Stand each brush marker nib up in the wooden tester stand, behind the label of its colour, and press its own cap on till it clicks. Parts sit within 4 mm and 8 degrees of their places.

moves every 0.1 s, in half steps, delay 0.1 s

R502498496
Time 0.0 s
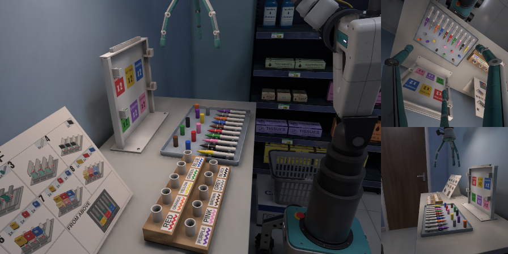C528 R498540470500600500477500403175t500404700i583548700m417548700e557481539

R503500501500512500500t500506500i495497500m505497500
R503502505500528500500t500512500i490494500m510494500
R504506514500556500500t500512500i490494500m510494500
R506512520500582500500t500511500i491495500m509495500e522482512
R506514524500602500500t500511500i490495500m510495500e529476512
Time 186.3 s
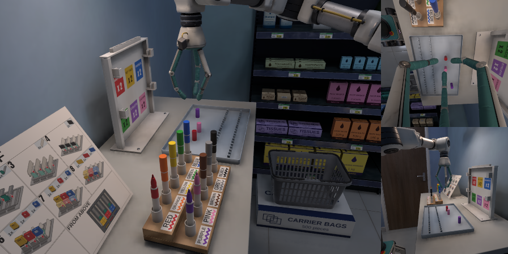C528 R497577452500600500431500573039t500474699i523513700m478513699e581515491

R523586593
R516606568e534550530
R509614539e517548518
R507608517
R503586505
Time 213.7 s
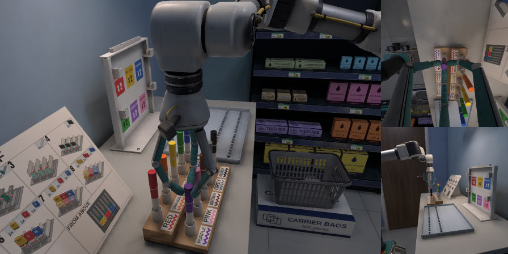C528 R494587353500600500430500572015t500484698i512506698m489506698e547512429

R516428495t500488501i511507501m488507501
R526428492t500483501i516510501m484509501
R536434489t500486501i514509501m486508501
R536442489
R533454488e508470495
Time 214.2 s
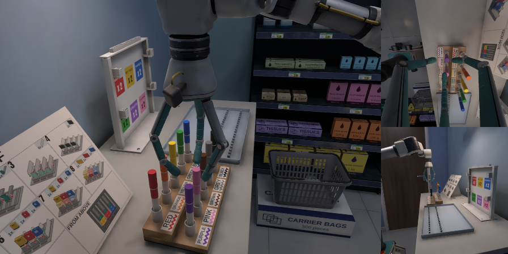C528 R497573352499600500430500572051t500466700i527516699m473516699e549505429

R521470491m498501500
hold
hold
hold
hold
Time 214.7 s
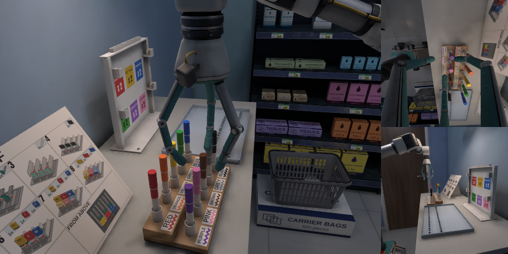C528 R501567351500600500430500572059t500464700i531518699m469518699e550501429

hold
hold
hold
hold
hold
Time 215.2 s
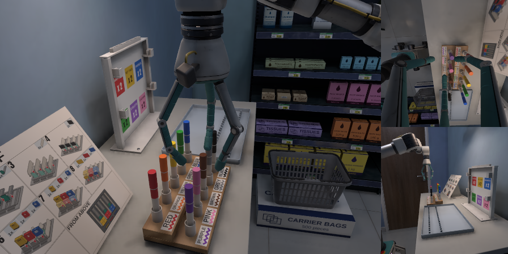C528 R501567351500600500430500572059t500464700i531518699m469518699e550501429

hold
hold
hold
hold
hold
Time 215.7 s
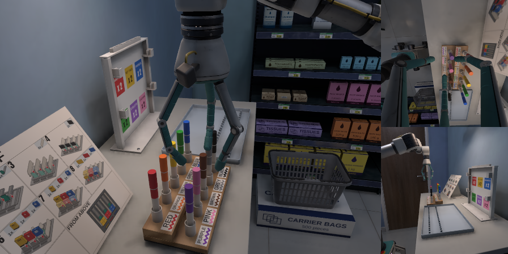C528 R501567351500600500430500572059t500464700i531518699m469518699e550501429

done
